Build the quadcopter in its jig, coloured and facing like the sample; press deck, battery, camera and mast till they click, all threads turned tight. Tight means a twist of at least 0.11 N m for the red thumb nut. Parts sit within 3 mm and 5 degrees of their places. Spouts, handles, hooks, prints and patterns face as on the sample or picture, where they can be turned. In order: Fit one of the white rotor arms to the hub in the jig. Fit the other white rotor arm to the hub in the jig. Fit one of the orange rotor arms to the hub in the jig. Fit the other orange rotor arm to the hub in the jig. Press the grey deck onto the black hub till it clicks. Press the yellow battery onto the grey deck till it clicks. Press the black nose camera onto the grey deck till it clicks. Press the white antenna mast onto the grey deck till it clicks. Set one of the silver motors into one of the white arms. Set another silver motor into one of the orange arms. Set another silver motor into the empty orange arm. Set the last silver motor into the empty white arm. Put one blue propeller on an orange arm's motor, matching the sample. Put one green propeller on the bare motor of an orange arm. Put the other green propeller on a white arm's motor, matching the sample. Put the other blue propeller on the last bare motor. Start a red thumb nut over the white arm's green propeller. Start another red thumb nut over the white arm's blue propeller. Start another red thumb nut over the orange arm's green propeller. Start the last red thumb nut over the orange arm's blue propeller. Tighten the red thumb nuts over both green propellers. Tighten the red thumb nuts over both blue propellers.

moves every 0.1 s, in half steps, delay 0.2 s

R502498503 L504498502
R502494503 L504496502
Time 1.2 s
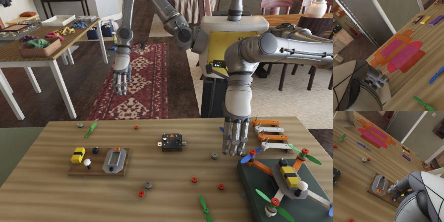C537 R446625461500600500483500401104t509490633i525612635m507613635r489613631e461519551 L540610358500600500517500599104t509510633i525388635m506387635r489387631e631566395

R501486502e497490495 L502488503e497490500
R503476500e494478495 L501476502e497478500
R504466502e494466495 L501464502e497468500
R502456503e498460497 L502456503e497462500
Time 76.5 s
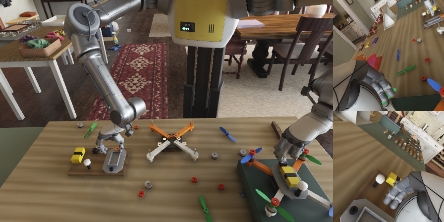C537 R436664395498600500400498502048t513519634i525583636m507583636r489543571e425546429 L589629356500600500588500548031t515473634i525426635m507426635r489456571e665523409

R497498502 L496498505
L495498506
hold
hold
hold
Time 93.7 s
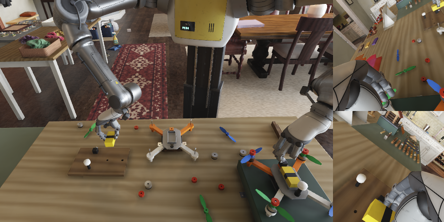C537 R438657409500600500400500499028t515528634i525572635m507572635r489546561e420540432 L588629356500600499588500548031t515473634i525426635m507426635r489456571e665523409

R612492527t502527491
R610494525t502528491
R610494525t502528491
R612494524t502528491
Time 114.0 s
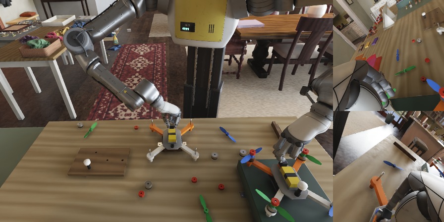C537 R499665434500600498600500498006t516536634i517567635m507549568r488547560e405571457 L588629356500600499588500548031t515473634i525426635m507426635r489456571e665524409

R500502503500498500500t504538481
R500500503t504538481
Rt504538481
Rt504538481
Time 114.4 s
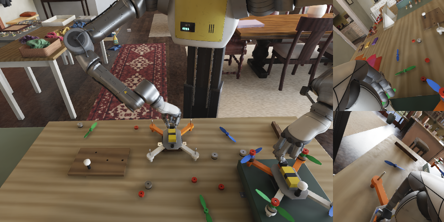C537 R499666434500600498600500499006t516536634i517567635m507549568r488547560e405572457 L588629356500600499588500548031t515473634i525426635m507426635r489456571e665524409

R500500503t504538481
R500504503t504538481
R500510503t504538481
R500516503t504538482
R500520503t505539481i508463480
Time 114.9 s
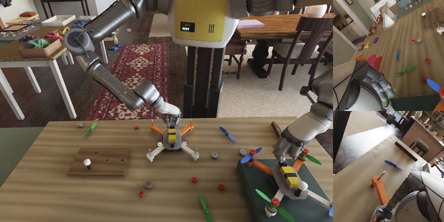C537 R499666434500600498600500499006t516535634i517566635m507549568r488547560e405572457 L588629356500600499588500548031t515473634i525426635m507426635r489456571e665523409

R498524501t505539481
R498528501t505540481
R497528502t505540481
Rt505540481i507464481
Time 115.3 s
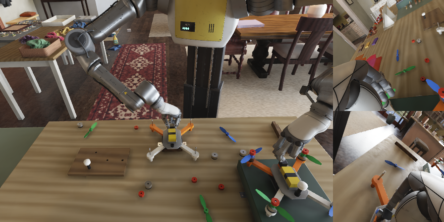C537 R500667435500600498600500499006t516534634i517565634m507549568r488547560e406573458 L588629357500600499588501548031t515473634i525426635m507426635r489456571e664524409

Rt505540481
Rt505540481
R498524501t505540481
R498514501t505540481
R497504502t505540481
R498494501t505540481
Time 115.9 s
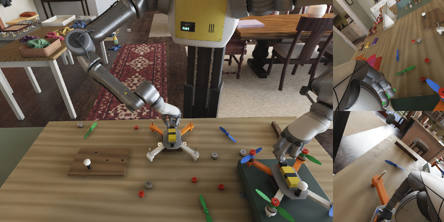C537 R500667434500600498600500499006t516535634i517565634m507549568r488547560e406573458 L588629357500600499588501548031t515473634i525426635m507426635r489456571e664524409

R498486501t505539481
Rt505539481
R499492506t505540481
Rt505540481
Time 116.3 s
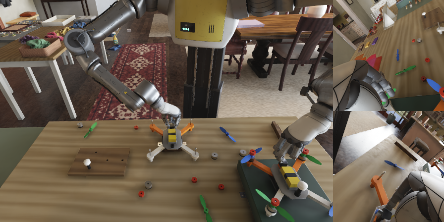C537 R499665434500600498600500499006t516535634i517566635m507549568r488547560e405572457 L588629356500600500588500548031t515473634i525426635m507426635r489456571e665524409

Rt505539481i507463480
Rt505539481
Rt505539481
Rt505539481
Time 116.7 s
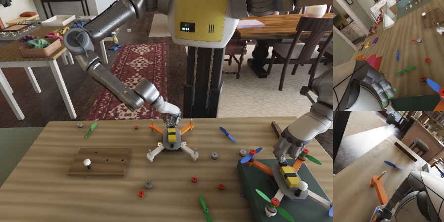C537 R499665434500600498600500499006t516535634i517566635m507549568r488547560e405572457 L588629356500600500588500548031t515473634i525426635m507426635r489456571e665523409

R500500503t505539481
R500504503t505539481
R500506503t505539481
Rt505539481
Rt505539481
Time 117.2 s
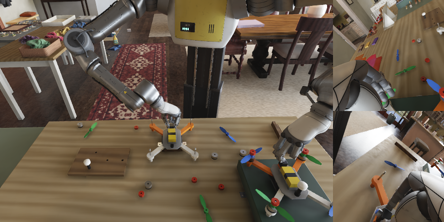C537 R499666434500600498600500499006t516535634i517566635m507549568r488547560e405573458 L588629356500600499588500548031t515473634i525426635m507426635r489456571e665523409

Rt505539481
Rt505539481
Rt505539481
R500500503t502521493i504480493
Rt500499500i500499500
Ri499500500
Ri499500500
Rt500500499i500500499
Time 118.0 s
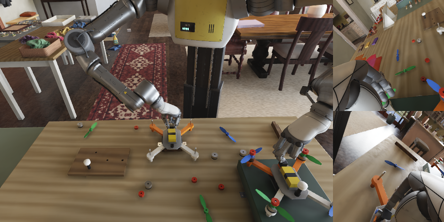C537 R499666434500600498600500499009t516533634i518567635m507549568r488547560e405573458 L588629356500600499588500548031t515473634i525426635m507426635r489456571e665524409

Ri500501500
Rt500496500i500505500m500500501
Rt499493500i500508500m500501504r500498505
Ri499507500m500498507r500499505
Rt499497500i499503500m500498508r500499506
